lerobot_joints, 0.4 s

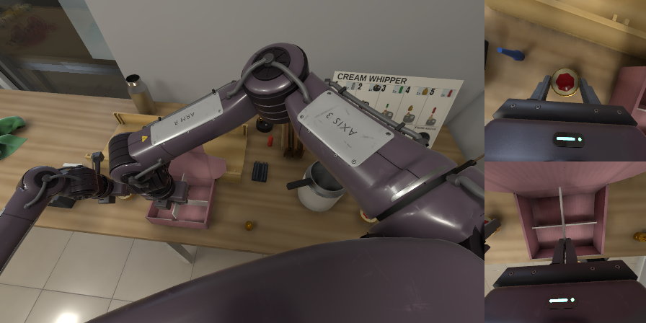R joints 90 -9 -115 80 -69 -4 23, 433 85 963, 14 -7 -99, -40 -92 0, 2. L joints 29 42 -37 82 -59 -38 -103, 556 264 894, 33 -9 -94, -24 -97 1, 57. Torso joints 868. Base. Head -18 56. Camera 124 -19 1567, 53 -17 -83, -31 -95 0
{"right_j1.pos": 90.4, "right_j2.pos": -9.3, "right_j3.pos": -114.9, "right_j4.pos": 79.8, "right_j5.pos": -69.1, "right_j6.pos": -3.8, "right_j7.pos": 23.5, "right_grip.pos": 2, "left_j1.pos": 28.8, "left_j2.pos": 42.2, "left_j3.pos": -37.4, "left_j4.pos": 82.1, "left_j5.pos": -59.2, "left_j6.pos": -38.3, "left_j7.pos": -102.7, "left_grip.pos": 52, "t1.pos": 868.3, "forward.pos": 0.0, "left.pos": 0.0, "turn_left.pos": 0.0, "pan.pos": -18.0, "tilt.pos": 56.1}

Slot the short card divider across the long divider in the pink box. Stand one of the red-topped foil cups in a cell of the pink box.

{"right_j1.pos": 87.1, "right_j2.pos": -10.1, "right_j3.pos": -117.4, "right_j4.pos": 76.0, "right_j5.pos": -66.3, "right_j6.pos": -4.9, "right_j7.pos": 21.1, "right_grip.pos": 4, "left_j1.pos": 28.8, "left_j2.pos": 42.3, "left_j3.pos": -37.4, "left_j4.pos": 82.1, "left_j5.pos": -59.2, "left_j6.pos": -38.3, "left_j7.pos": -102.8, "left_grip.pos": 50, "t1.pos": 868.5, "forward.pos": 0.2, "left.pos": 0.1, "turn_left.pos": 0.0, "pan.pos": -18.0, "tilt.pos": 56.1}
